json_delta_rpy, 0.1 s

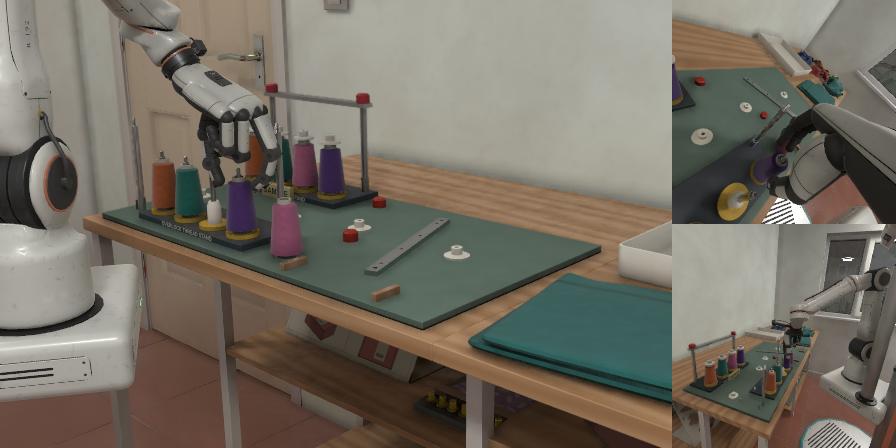R 353 300 128, 1 0 -100, 83 -56 1, 58, tips 21 26 177, 34 106 178, 9 106 178, -14 57 93, -30 55 82. Base. Camera 281 -1173 466, 15 95 -28, 99 -17 -3

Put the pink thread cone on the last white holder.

{"arm": {"position": {"x": 0.1, "y": 0.2, "z": 21.0}, "grip": 0.42}}
